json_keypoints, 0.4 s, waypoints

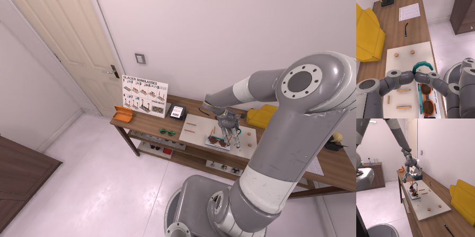R 501 -46 231, 9 -68 -73, -96 12 -23, 0, tips 0 -16 159, 30 104 173, 0 8 161, -30 99 174. Base. Camera 11 178 869, 58 18 -80, 30 -96 0
{"arm": {"points": [489.3, 35.6, 318.3, 510.2, -47.1, 233.2, 490.9, -44.7, 228.5], "thumb": [0.0, -15.7, 158.9], "index": [30.3, 104.1, 172.7], "middle": [0.0, 7.6, 160.8], "ring": [-30.3, 98.7, 174.5]}, "base": [0.0, 0.0, 0.000]}

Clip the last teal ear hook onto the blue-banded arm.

{"arm": {"points": [494.4, 131.8, 283.2, 514.7, 25.3, 230.9, 495.0, 24.9, 227.8], "thumb": [0.0, -1.6, 149.8], "index": [30.3, 107.7, 169.9], "middle": [0.0, -16.3, 143.7], "ring": [-30.3, 95.0, 175.9]}}
